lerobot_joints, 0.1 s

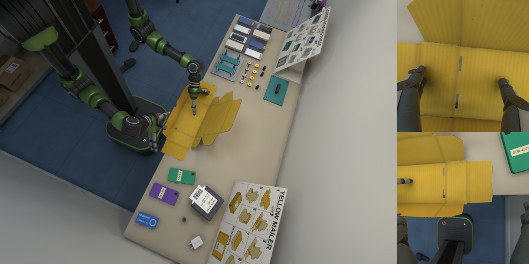R joints 16 -12 115 51 -99 72, 441 -209 956, 34 13 -93, 9 -99 -11, 126, tips 0 -103 127, 12 102 129, -12 102 129. L joints -11 2 88 37 -71 89, 529 77 868, 28 3 -96, 0 -100 -2, 126, tips 0 76 145, 12 -74 147, -12 -75 146. Torso joints 748. Base. Camera 680 -490 1887, -7 36 -93, 92 39 8
{"right_j1.pos": 16.5, "right_j2.pos": -11.5, "right_j3.pos": 114.7, "right_j4.pos": 50.6, "right_j5.pos": -99.1, "right_j6.pos": 72.5, "right_grip.pos": 100, "right_thumb_x.pos": 0.0, "right_thumb_y.pos": -102.7, "right_thumb_z.pos": 127.1, "right_index_x.pos": 11.5, "right_index_y.pos": 102.3, "right_index_z.pos": 128.5, "right_middle_x.pos": -11.5, "right_middle_y.pos": 102.2, "right_middle_z.pos": 128.7, "left_j1.pos": -11.4, "left_j2.pos": 2.1, "left_j3.pos": 88.5, "left_j4.pos": 37.0, "left_j5.pos": -70.7, "left_j6.pos": 89.2, "left_grip.pos": 100, "left_thumb_x.pos": 0.0, "left_thumb_y.pos": 75.7, "left_thumb_z.pos": 145.1, "left_index_x.pos": 11.5, "left_index_y.pos": -74.4, "left_index_z.pos": 146.9, "left_middle_x.pos": -11.5, "left_middle_y.pos": -74.8, "left_middle_z.pos": 146.1, "t1.pos": 748.4, "forward.pos": 0.0, "left.pos": 0.0, "turn_left.pos": 0.0}

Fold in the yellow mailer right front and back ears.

{"right_j1.pos": 17.5, "right_j2.pos": -9.0, "right_j3.pos": 110.3, "right_j4.pos": 51.0, "right_j5.pos": -93.4, "right_j6.pos": 87.8, "right_grip.pos": 100, "right_thumb_x.pos": 0.0, "right_thumb_y.pos": -102.2, "right_thumb_z.pos": 127.3, "right_index_x.pos": 11.5, "right_index_y.pos": 102.8, "right_index_z.pos": 128.8, "right_middle_x.pos": -11.5, "right_middle_y.pos": 102.3, "right_middle_z.pos": 128.6, "left_j1.pos": -11.2, "left_j2.pos": 2.2, "left_j3.pos": 86.8, "left_j4.pos": 37.6, "left_j5.pos": -70.0, "left_j6.pos": 87.8, "left_grip.pos": 94, "left_thumb_x.pos": 0.0, "left_thumb_y.pos": 70.7, "left_thumb_z.pos": 148.1, "left_index_x.pos": 11.5, "left_index_y.pos": -74.4, "left_index_z.pos": 147.0, "left_middle_x.pos": -11.5, "left_middle_y.pos": -60.8, "left_middle_z.pos": 151.1, "t1.pos": 747.7, "forward.pos": 0.1, "left.pos": 0.1, "turn_left.pos": 0.0}
